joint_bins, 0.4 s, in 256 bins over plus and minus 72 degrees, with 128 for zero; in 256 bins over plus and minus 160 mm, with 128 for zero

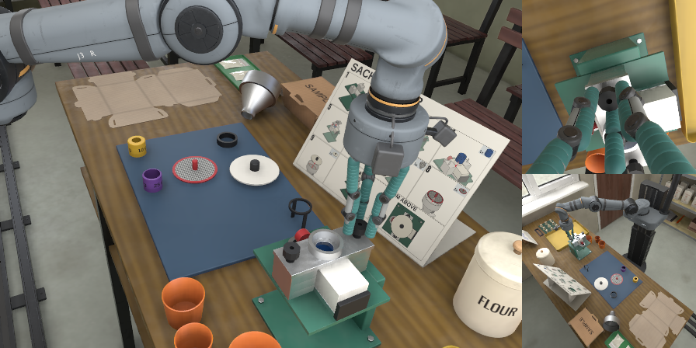R joints 5 29 68 31 -29 97 95, 643 -303 221, 0 0 -100, 37 -93 0, 23. Torso joints 927. Base. Camera 209 -666 710, 45 66 -60, 85 -52 7

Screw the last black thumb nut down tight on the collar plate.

125 133 136 111 123 141 203 22 128 128 128 128
